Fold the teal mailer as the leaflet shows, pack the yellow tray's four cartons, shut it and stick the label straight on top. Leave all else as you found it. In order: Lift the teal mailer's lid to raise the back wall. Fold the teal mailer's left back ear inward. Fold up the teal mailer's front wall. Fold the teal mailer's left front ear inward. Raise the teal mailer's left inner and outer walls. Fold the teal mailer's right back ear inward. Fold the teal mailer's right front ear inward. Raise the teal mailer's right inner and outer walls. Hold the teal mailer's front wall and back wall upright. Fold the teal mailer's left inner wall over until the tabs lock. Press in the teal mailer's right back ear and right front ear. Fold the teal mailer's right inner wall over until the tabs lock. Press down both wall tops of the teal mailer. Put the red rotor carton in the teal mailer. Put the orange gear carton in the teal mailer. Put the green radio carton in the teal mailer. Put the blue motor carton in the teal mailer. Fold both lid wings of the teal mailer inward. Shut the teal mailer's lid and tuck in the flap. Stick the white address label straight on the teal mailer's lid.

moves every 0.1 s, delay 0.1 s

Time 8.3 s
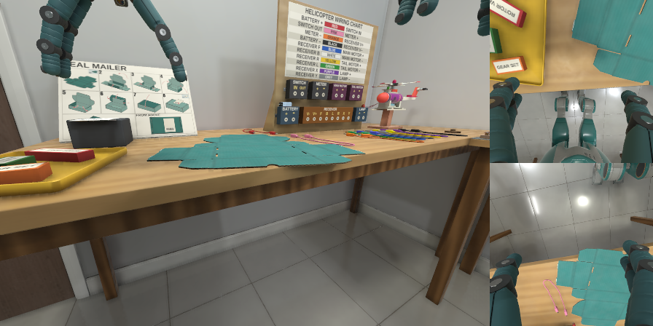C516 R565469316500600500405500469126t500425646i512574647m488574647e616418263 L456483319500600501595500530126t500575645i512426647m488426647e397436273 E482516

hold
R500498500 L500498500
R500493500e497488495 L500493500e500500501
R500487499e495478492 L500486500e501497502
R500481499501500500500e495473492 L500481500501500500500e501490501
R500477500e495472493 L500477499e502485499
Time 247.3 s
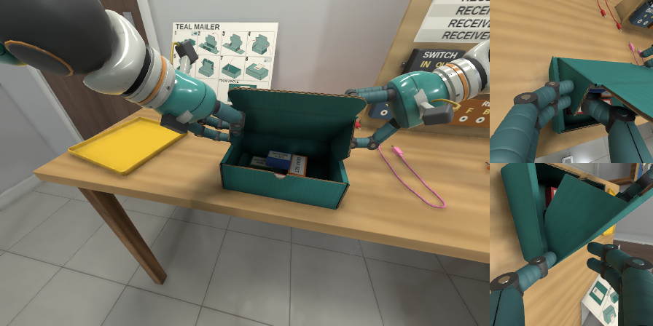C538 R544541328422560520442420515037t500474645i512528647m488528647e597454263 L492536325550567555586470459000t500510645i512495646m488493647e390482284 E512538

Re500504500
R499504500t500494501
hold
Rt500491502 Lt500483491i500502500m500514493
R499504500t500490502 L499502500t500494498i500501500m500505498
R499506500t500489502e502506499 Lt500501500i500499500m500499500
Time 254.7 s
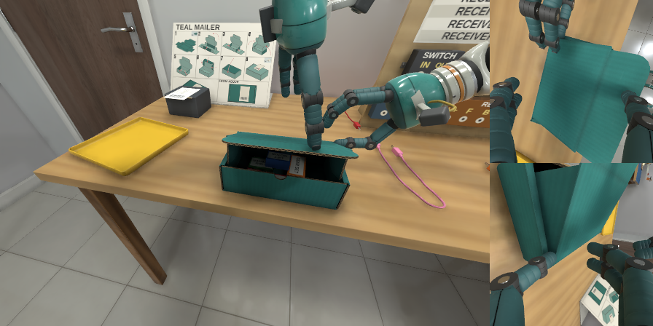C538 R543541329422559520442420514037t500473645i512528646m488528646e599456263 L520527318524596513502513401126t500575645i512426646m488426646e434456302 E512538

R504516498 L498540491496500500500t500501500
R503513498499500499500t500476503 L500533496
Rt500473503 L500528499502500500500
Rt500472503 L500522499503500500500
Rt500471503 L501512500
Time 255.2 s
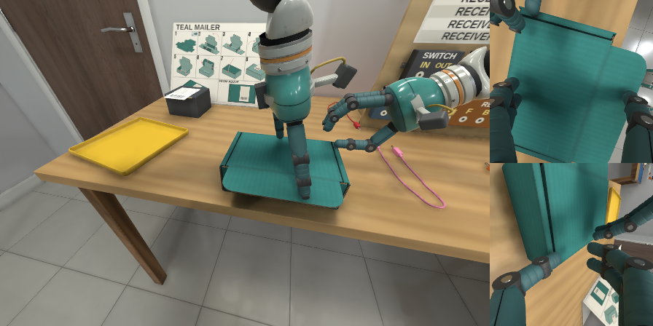C538 R544542328422560520442420515033t500478644i512528646m488528646e599456263 L520544315524596511502511401126t500576645i512426646m488426646e435466302 E512538

Rt500470503 L500506501501500500500
Rt500469503
Rt500469502
Rt500468502 Lt500499500
R503509499t500492504i500494500m500495500
R504502499t500505503i500488500m500488500 L501502501502500501500
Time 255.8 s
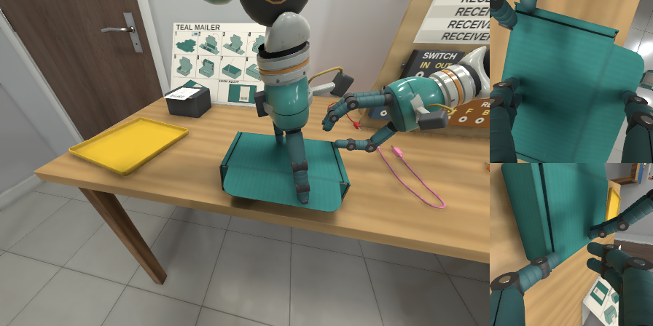C538 R544542328422560520442420515033t500477643i512527646m488527646e599456263 L520545314525596511502511401126t500575645i512426646m488426646e434467302 E512538

R506496504t500507502e502499498 L501502501
R508494516t500502501i500489500m500489500e496508503 Lt500499501
R508499526501501499500t500505500i500495500m500495500 L500502500503500500500
R502513526503504496500t500502500i500499500m500499500
R496520523505507492500t500510497i500494498m500494498 L499503500502499500500
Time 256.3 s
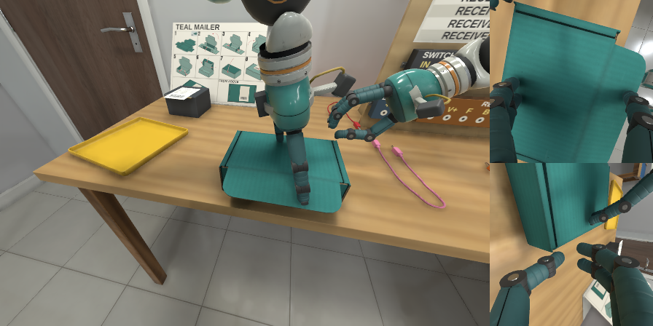C538 R547542337425562523440422515013t500484646i512515647m488515647e595460265 L520545314525596513501513401126t500577645i512426646m488426646e435466301 E512538

R492525520507508490500t500501500i500499500m500499500 Lt500497501
R487525516507508491500t500507497i500493498m500494498 Lm500500501
R476524505504505495500t500497501i500501501m500501501 L500504500502499501500t500496502
R472519497501502498500t500498501 L500505500504499501500
R482510494 L500509499508499501500
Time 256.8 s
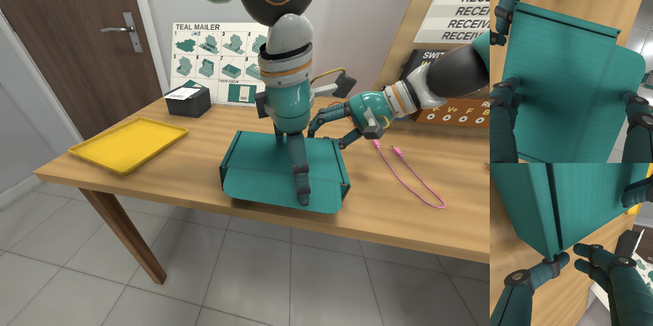C538 R539554343436568535432428515006t500488644i512511646m488511646e590464268 L520545314524596515502514401126t500576645i512426646m488426647e435466301 E512538

R494503495 L499513498513500501500t500496502
R500501496 L499515496515500501500
R500502497 L499514496513499500500
L499511499508499500500m500502500
Lm500504501
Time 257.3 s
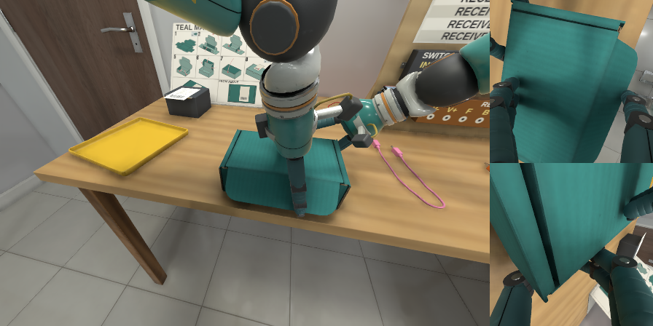C538 R536555341436568535432428515009t500486645i512513647m488513647e590465268 L520549313524591533503534406126t500575646i512426646m488422645e437468301 E512538

Lm500506501
Lt500498500m500506502
R500500500 L500502501502500501500m500507502
R500497500 L501494503m500507503
R501495501 L502486507m500507503
L503483513499500500500m500501501
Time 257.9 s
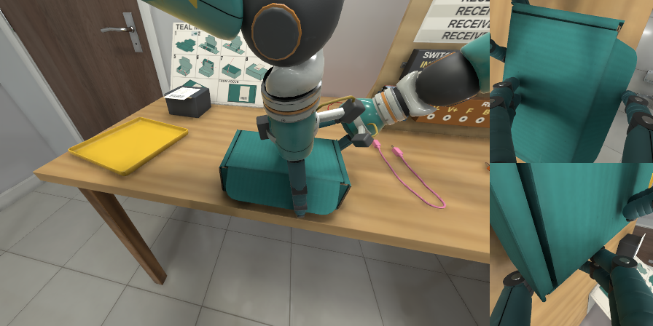C538 R536554341436568536432428515010t500486645i512513647m488513647e590463268 L520547313523591534502534406126t500576645i512426646m488428647e437466301 E512538

L504483517495500500500t500496502m500498500
L504484519492500500500m500497499
L503485520492500499500
R499501499 L504490520497499499500
L504496518501499500500
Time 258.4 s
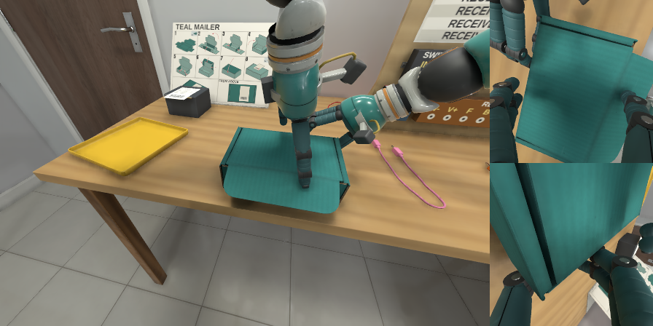C538 R536554341436568535432428515009t500486645i512513647m488513647e590463268 L522539321524594525502525403126t500574646i512426646m488427647e437462301 E512538

L503502510502500500500
L501506504
Ri500501500 L500509500
L500508499
L500508499
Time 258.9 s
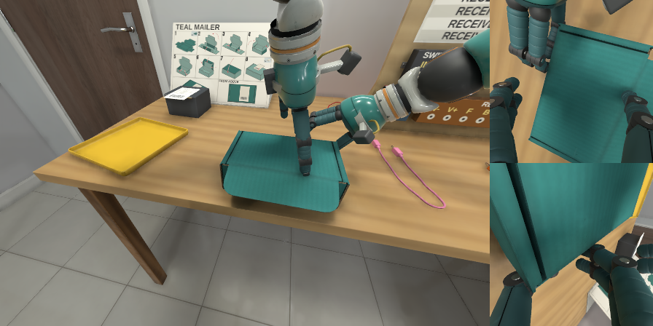C538 R536553341436568535432428515009t500486645i512513647m488513647e590463268 L523539326524594525502525403126t500576645i512426646m488426647e438463301 E512538

hold
hold
hold
R504487503
R508474504500499501500
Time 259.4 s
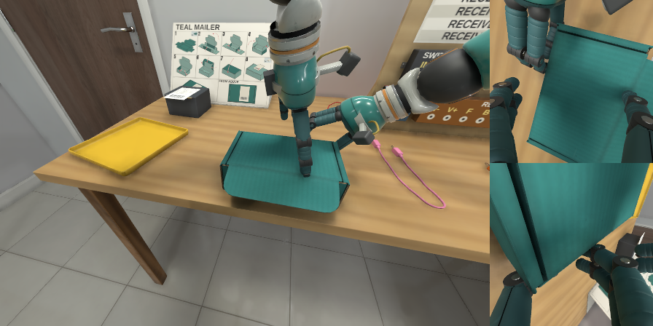C538 R536554341436568535432428515010t500486645i512513647m488513647e590463268 L523539325524594524502524403126t500576645i512426646m488426647e438463302 E512538

R511467494497492504500
R511470480494486507500
R507482474495489506500 Lt500496502
R501498473
R498507482
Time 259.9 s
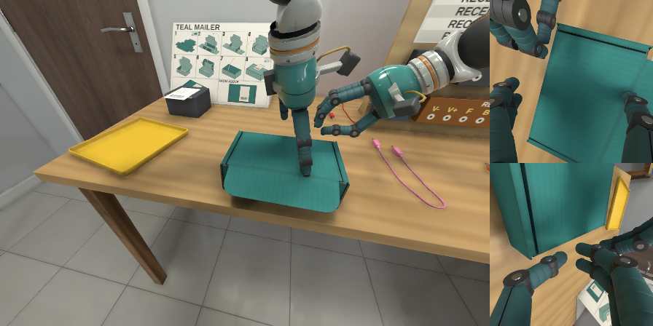C538 R540540333427564521436424510010t500486645i512514647m488513647e596454264 L523539325524594524502524403126t500575645i512426646m488426647e438463302 E512538

R499509493
R500510499
R500510501 L499506500
R501507501 L498501496501500501500t500496501
R500505500t500496502 L497497491499501501500
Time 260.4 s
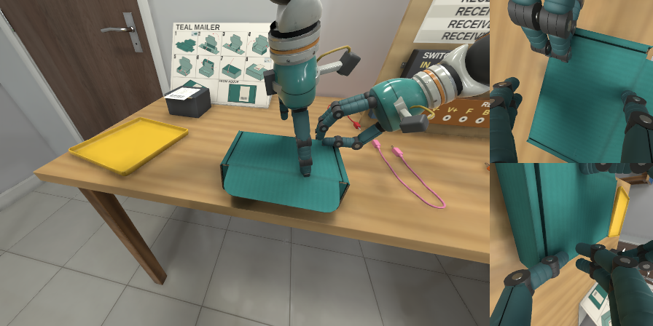C538 R540544329426564521436424510006t500490643i512513647m488513647e597457264 L523539325524594523502523403126t500574646i512426646m488426647e438463302 E512538

Rt500493503 L495499485497501500500t500499500
Rt500491504 L494505480494500499500t500502499e494499500
Rt500490504 L495511480494500500500t500504499
Rt500490504 L497513486495500500500
Rt500489504 L498514492
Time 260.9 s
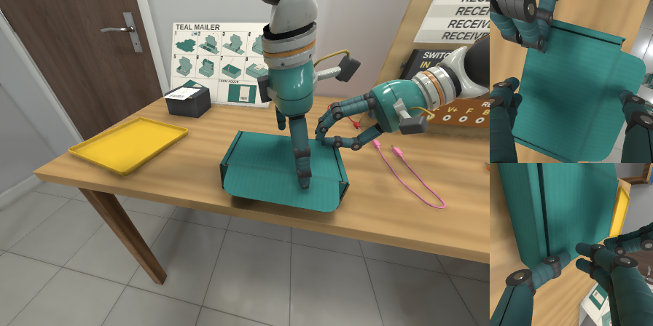C538 R540544329426564521436424510005t500491644i512514647m488513647e597457263 L521542316524596515501515401126t500574646i512426646m488426647e435463302 E512538

Rt500488504 L499512498498500500500
Rt500487504 L500507500
Rt500487504
Rt500486504
Rt500486504
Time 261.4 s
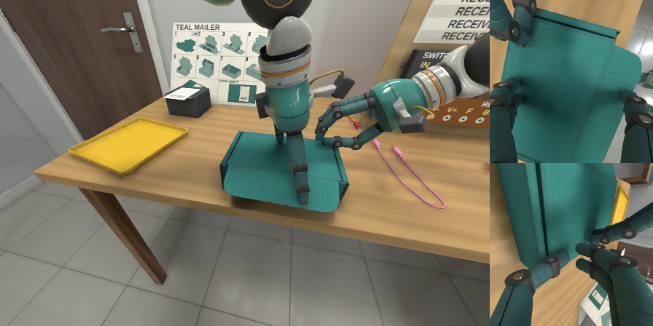C538 R539544329426564521436424510007t500489644i512514647m488513647e597456263 L520546315524596512501512401126t500575646i512426646m488426646e435465302 E512538

R501504500t500485504
R501497501 Lt500500499
R503490504t500485504
R507491517 L500501501501500500500
R508498530501502499500
R502512534503509496500t500503500 L500501501501500500500m500501501
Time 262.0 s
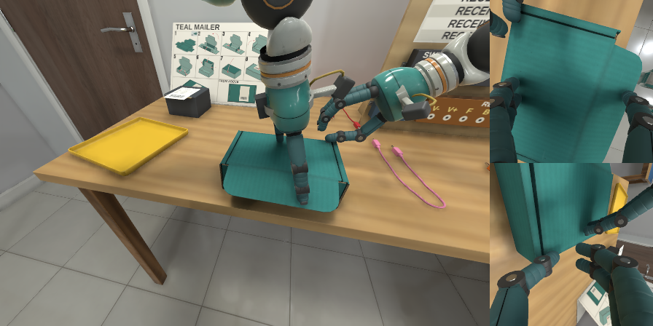C538 R541541336427565522436424510021t500475648i512514647m488513647e594457265 L520546315524596513501513401126t500576645i512426646m488426646e435465302 E512538

R494524529506515493500t500508499 Lt500499501
R487529514505512494500t500510498 L500502500
R484529501t500508498 L500503500502500500500
R488520495t500505498 L500507498508500501500
R495508494 L499511496513500501500
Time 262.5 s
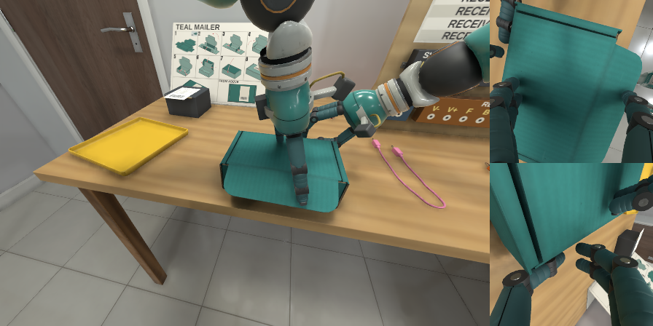C538 R536554343436568536432428516012t500484646i512514647m488513647e590464268 L520547315524595519501519402126t500575645i512426646m488426647e436465301 E512538

R499501495 L499513495516500500500t500499501
R499501496 L500514495516500500500
L500511497511500500500t500498501
Lt500496501
Lm500504501
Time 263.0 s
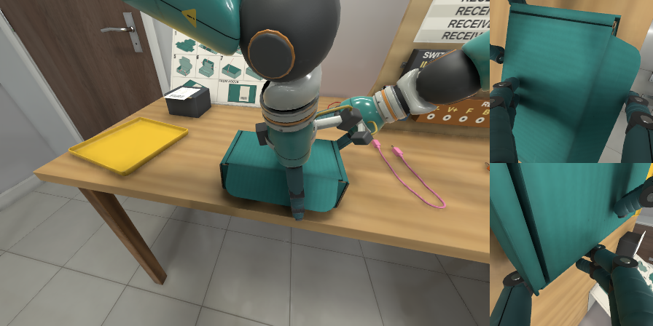C538 R536554341436568536432428516010t500486646i512514647m488513647e591464268 L520551313524590537501538408126t500578645i512426646m488423646e438468301 E512538

Ri500499500 Lt500495502m500505501
hold
L500500501m500505501
L501494503499500500500t500495502m500505502
L502487506498500500500m500505502
R500500499 L503484511497500500500t500494502m500502501
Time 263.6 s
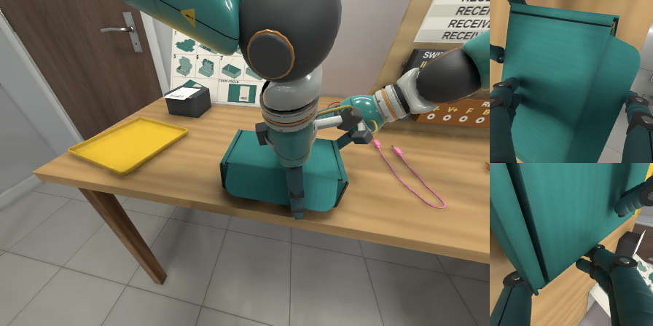C538 R536554342436568536432428516010t500486645i512513647m488513647e591464268 L520550313524590537501538407126t500577645i512426646m488426646e438467301 E512538

L504485515496499500500t500493503m500499500
L504486516494499500500t500491504m500497499
L504486516493499499500t500490504
L504486517493500499500
L504488517495500499500t500492503
